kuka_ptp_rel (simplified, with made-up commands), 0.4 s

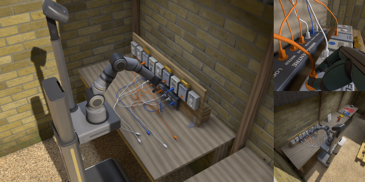R joints 6 30 -1 105 -92 -43 -4, 589 58 182, 74 1 -68, -1 100 0, 4, tips 14 26 104, 14 47 106, 6 38 53. Torso joints 585. Base. Camera -302 -1164 1318, 38 68 -63, 87 -50 -1

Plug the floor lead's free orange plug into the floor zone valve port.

PTP_REL {A1 0.01, A2 0.54, A3 -0.12, A4 -0.86, A5 -0.38, A6 -0.14, A7 0.48}
GRIP(0.0)
SET_thumb({thumb_x -0.5, thumb_y 11.9, thumb_z -6.3})
SET_index({index_x 2.4, index_y -11.1, index_z -7.2})
